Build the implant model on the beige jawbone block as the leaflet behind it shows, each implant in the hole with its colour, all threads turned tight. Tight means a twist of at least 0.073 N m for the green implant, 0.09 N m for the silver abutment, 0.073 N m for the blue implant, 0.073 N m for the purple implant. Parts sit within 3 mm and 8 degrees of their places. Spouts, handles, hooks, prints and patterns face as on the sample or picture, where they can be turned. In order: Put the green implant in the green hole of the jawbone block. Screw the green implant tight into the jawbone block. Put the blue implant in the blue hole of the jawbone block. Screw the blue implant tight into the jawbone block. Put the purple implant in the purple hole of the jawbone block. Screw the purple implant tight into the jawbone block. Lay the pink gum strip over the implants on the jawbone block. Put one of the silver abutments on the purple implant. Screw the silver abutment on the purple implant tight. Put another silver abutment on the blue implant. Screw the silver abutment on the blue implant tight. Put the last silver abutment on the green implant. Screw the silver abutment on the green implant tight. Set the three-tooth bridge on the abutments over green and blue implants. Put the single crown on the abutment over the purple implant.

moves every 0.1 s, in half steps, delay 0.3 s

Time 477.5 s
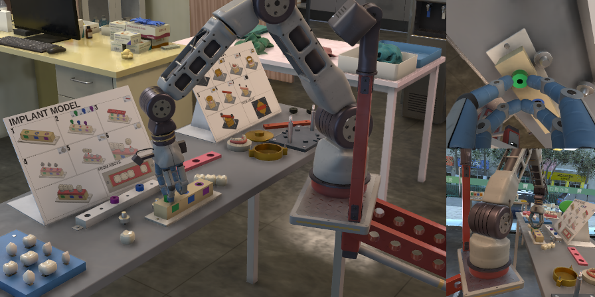C522 R466693648513599506459500591017t519483646i518516646m482505642r482495642e527571671

R499500498500520500500
R499500498500514500500
R499498498501510502500
R497500500501510502500
R497500500500510500500
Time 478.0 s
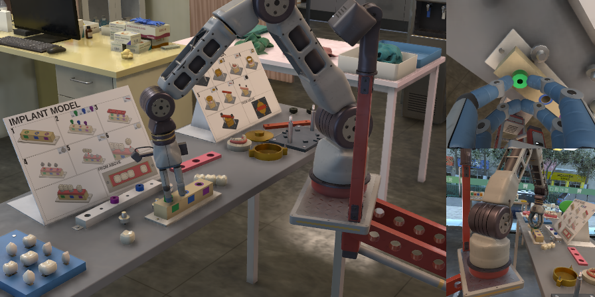C522 R466693647514599502484500599017t518483646i518516646m482505642r482495642e527571672

R497500500498510501500
R497500500498510501500
R499500498500512500500
R497500500500512500500
R497498500501510502500
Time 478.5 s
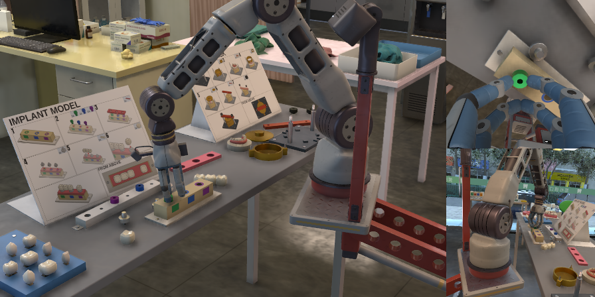C522 R466693647514599501494500600017t518483646i518516646m482505642r482495642e527571672

R497500500501510502500
R500500500500500500500
hold
hold
hold
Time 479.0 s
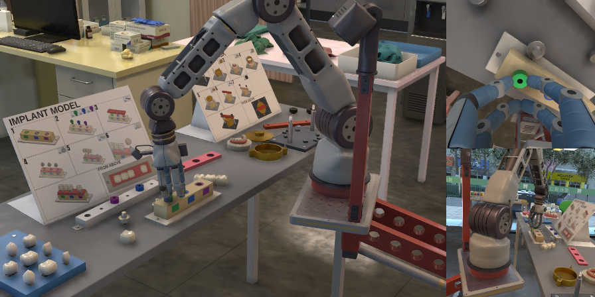C522 R466692646514599500504499600017t518483646i518516646m482505642r482495642e527571672

hold
R500500500500508500500
R499500498500518500500
R499500498500522500500
R499502498500520500500
R499502498500514500500
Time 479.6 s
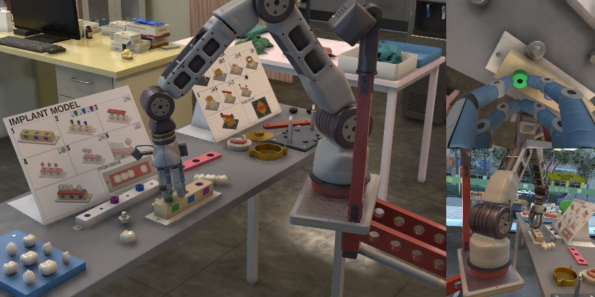C522 R467692646514599500504500600017t518483646i518516646m482505642r482495642e527571672

hold
R500500500
hold
Rt501517493i500478491m500487494r500513494
Rt500506498i500492497m500496498r500504498
